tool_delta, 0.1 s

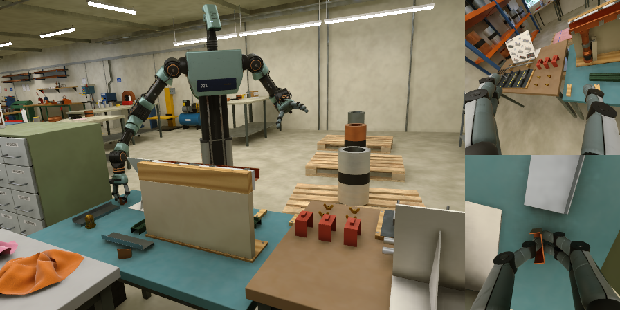R -640 590 1595, 0 99 -14, -97 3 23, 0, tips 0 -8 146, 12 7 147, -12 8 147. L 269 187 1487, 4 39 -92, -84 52 19, 126, tips 0 75 145, 12 -74 147, -12 -74 147. Base. Camera 614, -1 23 97, 100 6 0

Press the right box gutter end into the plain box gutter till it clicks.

R500500500t500523486i500482490m500483491 L500500500 B500500500
